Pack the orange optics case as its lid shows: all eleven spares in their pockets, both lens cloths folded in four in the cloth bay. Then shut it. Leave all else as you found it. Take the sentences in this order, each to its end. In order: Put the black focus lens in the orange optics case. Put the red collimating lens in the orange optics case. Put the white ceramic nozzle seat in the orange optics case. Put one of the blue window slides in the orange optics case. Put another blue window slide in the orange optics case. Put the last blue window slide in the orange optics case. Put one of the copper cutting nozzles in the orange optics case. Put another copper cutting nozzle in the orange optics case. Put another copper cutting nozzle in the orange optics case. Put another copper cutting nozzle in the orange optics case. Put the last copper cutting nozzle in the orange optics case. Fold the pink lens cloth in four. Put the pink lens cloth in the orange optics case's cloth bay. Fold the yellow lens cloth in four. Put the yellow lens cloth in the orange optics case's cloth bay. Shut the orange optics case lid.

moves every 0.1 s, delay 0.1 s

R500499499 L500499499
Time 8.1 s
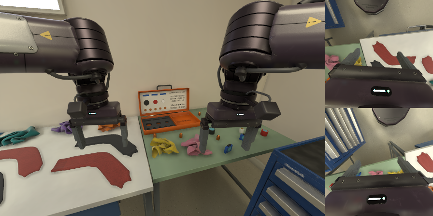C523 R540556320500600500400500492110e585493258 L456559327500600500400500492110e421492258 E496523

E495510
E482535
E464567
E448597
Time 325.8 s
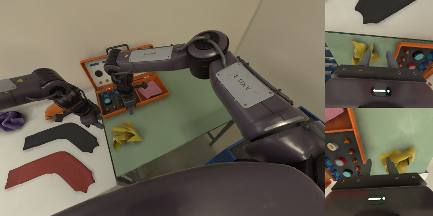C555 R455637348493600496545500411044e527544326 L424636328514599507457500590044e381536264 E484554

R494510490502494498500 L503508494505504486500
R494511489502493498500 L503508493506505484497
R495512490501493499500 L503508494506505484494
R496511492501493499500 L504509495506504484500
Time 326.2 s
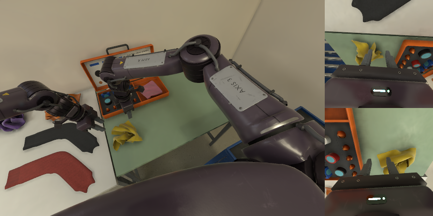C555 R453641344495600497553500415044e523546324 L425640326534593512462502593038e376542255 E484554

R497511493501493498500 L504509496506504484497
R497510494501493498500 L503509495506505484500
R497510494502494499497 L503509495506505484497e499512495
R499510496502494499500 L503509496506504485500
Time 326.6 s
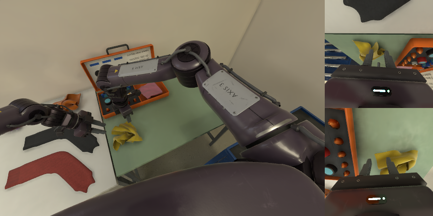C555 R451647342498600498561500421044e518549322 L426645324557581516470502595032e373549248 E484554

R501510498501494499500 L503508496505504486500
R501509498 L504509497503503492500
R502509499 L506509499
R502508499500500500500 L510509501
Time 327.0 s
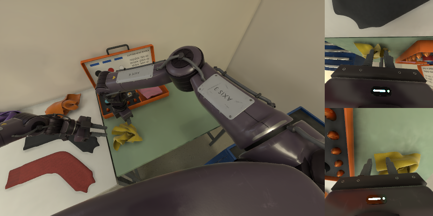C555 R450652341500600500567500426041e516551321 L427649323572567518476500597029e373554247 E484554

R502508499 L513509502500499500500
R501508499 L514509503
R501508499 L514509503
R501506499 L512506503
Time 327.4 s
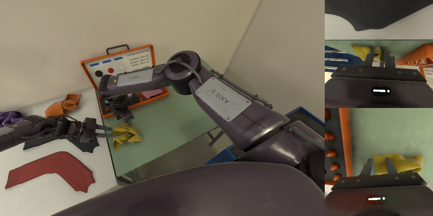C555 R450656341500600500567500426041e515554320 L432654324572567518475501597029e374557250 E484554

R502503499 L508505502
R502501499 L505502501
hold
hold
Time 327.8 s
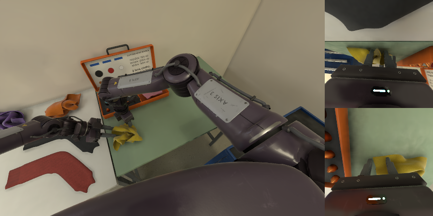C555 R450658341500600500567500426041e514555320 L435656325572567518475500597029e375559252 E484554

hold
R501501499
R501504499
hold
R502501499
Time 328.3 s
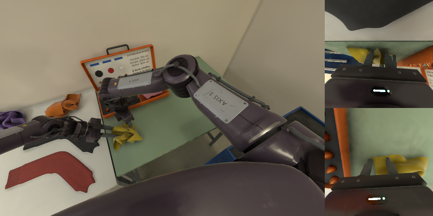C555 R450659341500600500567500426041e514556319 L436656325572567518475500597029e375559252 E484554

hold
hold
R502501499500500500493 L501499499500500500496
hold
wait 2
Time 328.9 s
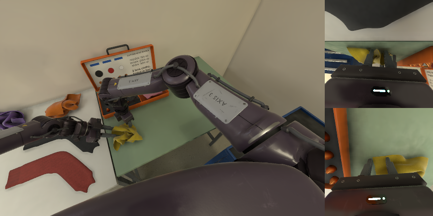C555 R450659341500600499567499426034e513556319 L435656325572567518475500597029e375559252 E484554

hold
hold
R501501499501500500492 L500499500500500500495
hold
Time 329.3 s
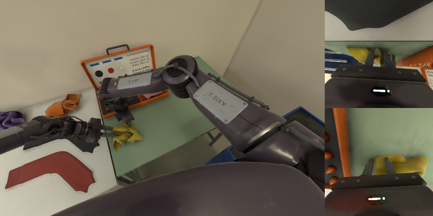C555 R450659341500600500567500426027e513556319 L435656326572567518475500597020e375559252 E484554

hold
hold
R502501499500500501493 L501499499500500500496
hold
hold
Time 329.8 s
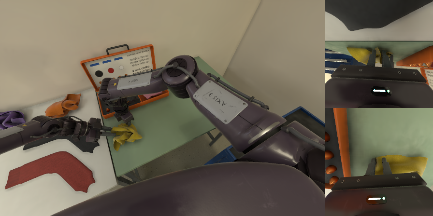C554 R450659341500600500567500426019e514556320 L435656326572567518475501597016e375559252 E484554

hold
R501501500500500500493 L501499500501500500496
hold
R502501499
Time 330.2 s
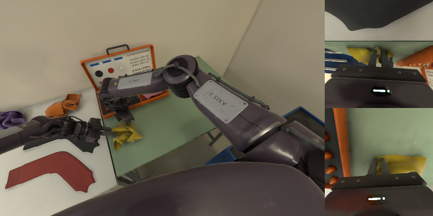C555 R450659341500600500567500426012e513556320 L435656326572567518475500597012e375559252 E484554

hold
R502501499501500500494 L501499499500500501494
R502501499501500500494 L501499499500500501494
L501499499500500500495
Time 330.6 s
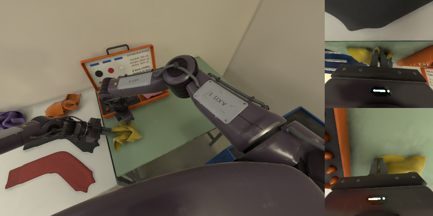C555 R450659341500600500567500426003e514556319 L435656326572567519475500597003e375559252 E484554

hold
hold
hold
hold
hold
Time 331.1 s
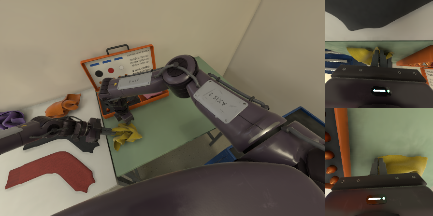C555 R450659341500600500567500426003e514556319 L435656326572567519475500597002e375559252 E484554

hold
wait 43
R502498498 L501497499499500501500
R502494498 L501494499499500502500
R503489499500501500500 L502490500499499503500
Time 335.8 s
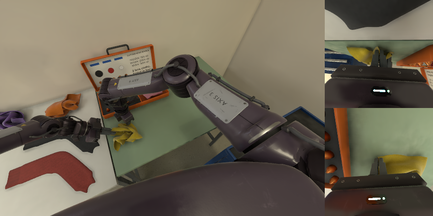C555 R450658341500600500567500426003e514555319 L435655325571568518475500597002e375558252 E484554

R505484500500502500500 L502486500499498505500
R506482500500502500500 L503483499499498505500
R507481499500502500500 L503482499499499505500
R509480500500502500500e507486504 L503482500498499506500e500487503
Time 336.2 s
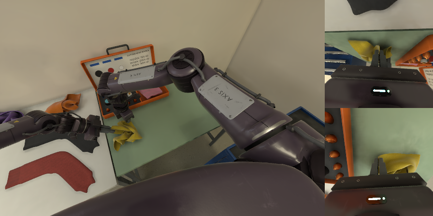C555 R452652341500600500565500424003e516552321 L436649325566572519472500596002e374555250 E484554

R509479500500502500500 L504481501498498507500e501484504
R512477501500503500500 L506479501498498508500e500486504
R514476502499503500500 L508478500497498508500
R517475502500503500500 L510476501496498508500
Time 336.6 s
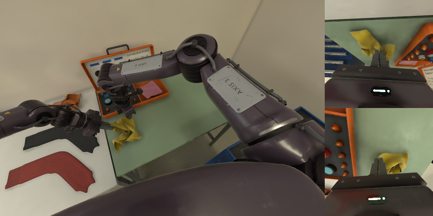C555 R456642342500600500562500422003e522545324 L437641326558580518470500595002e374549250 E484554

R519474502500503500500 L511475502497498509500
R521473503500504500500 L511474503497497509500
R522473503500504500500e519479502 L512474503497497509500
R522473503499503500500e519475500 L512474503497498509500
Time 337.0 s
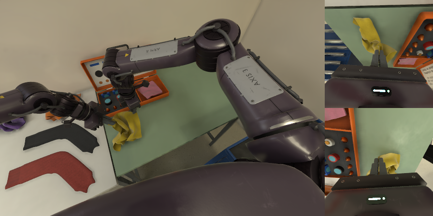C555 R464631343500600501558500419003e531538327 L441630327546587516466500594002e375543253 E484554

R522472503499503500500e519477499 L513473503497498508500
R523472503500503500500e518476497 L514473503497498508500
R523472503500503500500e518475495 L514473503497498509500
R522472503500503500500e517477494 L514473503497498508500
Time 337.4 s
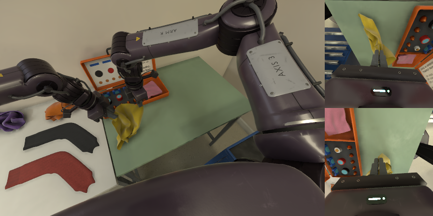C555 R474617345500600500554500416003e543524325 L447617329532594513463500593002e381532262 E484554

R522473504500503500500e516478493 L514473503497498507500
R523472504500502500500e517480492 L515473503496498508500
R524472504500502500500e518483492 L516472504496498508500
R525472504500502500500e517480490 L517471504497498508500
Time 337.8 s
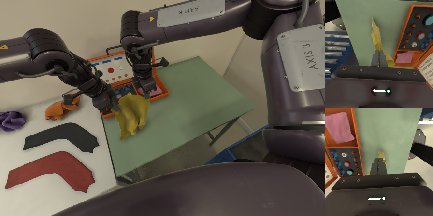C555 R484605347499600501551501414003e552514322 L453605331521598508460501592002e390523270 E484554

R526471504499503499500e516479488 L518471504497498507500e530475517
R526471504499503499500e517484489 L519471504496499507500e536469514
R526471504500502500500e518487489 L519471504497499507500e542465510
R527471505500502500500e516483485 L519470504497498508500e545464505
